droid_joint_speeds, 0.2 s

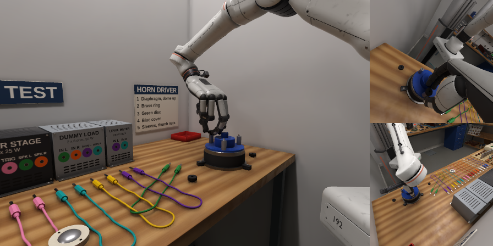R joints 54 46 63 -57 138 122, 356 -469 915, -1 -1 -100, -66 75 0, 32, tips 21 40 177, 34 93 178, 9 93 178, -14 57 94, -30 55 84. Torso joints 465. Base. Camera 422 260 1038, 4 -99 -14, -100 -4 0

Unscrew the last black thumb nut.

[0.38, 0.02, -0.05, 1.15, -0.20, 1.74, 0.77, 0.000, 0.000, 0.000, 0.000, 0.000, 0.000, 0.000, 0.000, 0.000, 0.000, 0.000, 0.000, 0.000, 0.000, 0.000, 0.000, 0.000, 0.000, 0.00]
